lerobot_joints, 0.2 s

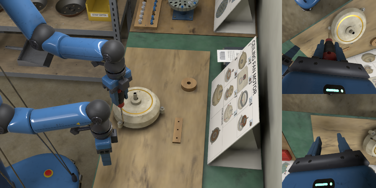R joints 2 9 95 0 -104 -11, 489 -230 139, 0 0 -100, -15 99 0, 52. L joints -29 27 81 0 -108 -15, 527 -34 209, 0 0 -100, 70 72 1, 33. Torso joints 828. Base. Camera 717 -1154 1436, -7 68 -73, 100 4 -6
{"right_j1.pos": 1.9, "right_j2.pos": 9.0, "right_j3.pos": 95.4, "right_j4.pos": -0.1, "right_j5.pos": -104.4, "right_j6.pos": -10.5, "right_grip.pos": 56, "left_j1.pos": -29.3, "left_j2.pos": 27.3, "left_j3.pos": 81.1, "left_j4.pos": -0.4, "left_j5.pos": -108.3, "left_j6.pos": -15.0, "left_grip.pos": 35, "t1.pos": 828.2, "forward.pos": 0.0, "left.pos": 0.0, "turn_left.pos": 0.0}

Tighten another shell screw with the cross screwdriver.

{"right_j1.pos": 1.9, "right_j2.pos": 9.0, "right_j3.pos": 95.3, "right_j4.pos": -0.1, "right_j5.pos": -104.3, "right_j6.pos": -10.5, "right_grip.pos": 56, "left_j1.pos": -29.0, "left_j2.pos": 31.9, "left_j3.pos": 73.8, "left_j4.pos": -0.4, "left_j5.pos": -105.8, "left_j6.pos": 9.5, "left_grip.pos": 0, "t1.pos": 828.2, "forward.pos": 0.0, "left.pos": -0.1, "turn_left.pos": 0.0}
